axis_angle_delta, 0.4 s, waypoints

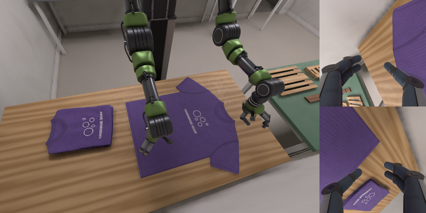R 692 -275 982, 16 -38 -91, 72 -58 37, 50, tips 0 -33 145, 12 34 146, -12 34 146. L 740 297 1017, 48 40 -78, -54 -57 -62, 52, tips 0 35 146, 12 -34 147, -12 -34 147. Base. Camera 892 -325 1663, -49 22 -84, 29 95 8

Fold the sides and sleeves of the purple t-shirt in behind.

right position: 0.2 -2.6 -0.2; rotation: -0.17 -0.36 -0.92 19.7; gripper: 4.5; thumb: 0.0 0.2 0.0; index: 0.0 -0.3 0.0; middle: 0.0 -0.3 0.0
left position: -0.9 2.3 -0.3; rotation: -0.12 -0.22 0.97 19.3; gripper: 3.0; thumb: 0.0 -0.7 0.0; index: 0.0 0.7 0.0; middle: 0.0 0.7 0.0
base: 0.0 0.0 0.0
